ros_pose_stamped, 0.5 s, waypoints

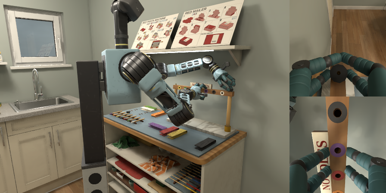R 601 184 1146, 87 50 1, 1 0 -100, 21, tips 19 -18 131, 19 19 131, -19 19 131, -19 -18 130. L 698 29 1186, 33 -68 -65, -90 -44 0, 0, tips 19 9 124, 19 -1 121, -19 -18 129, -19 22 130. Base. Camera -85 -911 1368, 25 95 -20, 96 -26 -2
right_pose: {position: {x: 0.6015, y: 0.1841, z: 1.1463}, orientation: {x: -0.610, y: 0.351, z: -0.355, w: 0.615}}
right_gripper: {position: 0.0207}
right_thumb: {thumb_x: 0.0186, thumb_y: -0.0180, thumb_z: 0.1308}
right_index: {index_x: 0.0186, index_y: 0.0189, index_z: 0.1307}
right_middle: {middle_x: -0.0186, middle_y: 0.0188, middle_z: 0.1307}
right_ring: {ring_x: -0.0186, ring_y: -0.0180, ring_z: 0.1303}
left_pose: {position: {x: 0.6975, y: 0.0285, z: 1.1865}, orientation: {x: 0.772, y: -0.480, z: 0.353, w: 0.220}}
left_gripper: {position: 0.0000}
left_thumb: {thumb_x: 0.0186, thumb_y: 0.0088, thumb_z: 0.1243}
left_index: {index_x: 0.0186, index_y: -0.0009, index_z: 0.1211}
left_middle: {middle_x: -0.0186, middle_y: -0.0178, middle_z: 0.1290}
left_ring: {ring_x: -0.0186, ring_y: 0.0216, ring_z: 0.1301}
base: {forward: 0.0000, left: 0.0000, turn_left: 0.000}

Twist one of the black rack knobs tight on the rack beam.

right_pose: {position: {x: 0.6004, y: 0.1842, z: 1.1423}, orientation: {x: -0.612, y: 0.350, z: -0.355, w: 0.614}}
right_gripper: {position: 0.0060}
right_thumb: {thumb_x: 0.0186, thumb_y: 0.0123, thumb_z: 0.1156}
right_index: {index_x: 0.0186, index_y: -0.0257, index_z: 0.0988}
right_middle: {middle_x: -0.0186, middle_y: -0.0261, middle_z: 0.0987}
right_ring: {ring_x: -0.0186, ring_y: 0.0281, ring_z: 0.0895}
left_pose: {position: {x: 0.6996, y: 0.0325, z: 1.1873}, orientation: {x: 0.894, y: -0.170, z: 0.408, w: 0.077}}
left_gripper: {position: 0.0456}
left_thumb: {thumb_x: 0.0186, thumb_y: 0.0312, thumb_z: 0.1316}
left_index: {index_x: 0.0186, index_y: -0.0309, index_z: 0.1311}
left_middle: {middle_x: -0.0186, middle_y: -0.0311, middle_z: 0.1315}
left_ring: {ring_x: -0.0186, ring_y: 0.0314, ring_z: 0.1313}
